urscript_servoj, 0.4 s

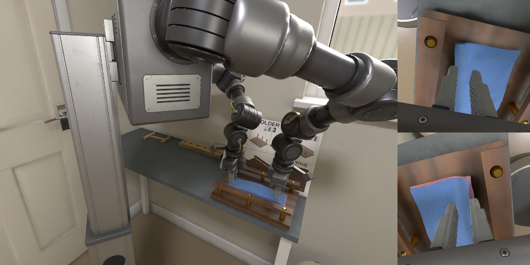R joints 76 16 -123 96 -48 -23 42, 458 -125 90, 12 8 -99, -82 -56 -14, 18. L joints 69 -5 -118 96 -73 -29 138, 356 23 89, 11 8 -99, 82 55 14, 18. Torso joints 931. Base. Camera -76 -573 576, 38 85 -37, 92 -40 3
servoj([1.3275, 0.2806, -2.1526, 1.6745, -0.8333, -0.3941, 0.7340]) # right
rq_move(214) # right
servoj([1.1962, -0.0941, -2.0651, 1.6695, -1.2654, -0.5072, 2.4116]) # left
rq_move(214) # left
set_torso([0.931])
set_base([0.000, 0.000, 0.0000])

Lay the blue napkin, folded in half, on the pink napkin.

servoj([1.3849, 0.2700, -2.1283, 1.7100, -0.9200, -0.3266, 0.7969]) # right
rq_move(163) # right
servoj([1.2701, -0.0748, -2.0506, 1.7510, -1.2516, -0.4342, 2.4467]) # left
rq_move(163) # left
set_base([0.000, 0.000, -0.0001])
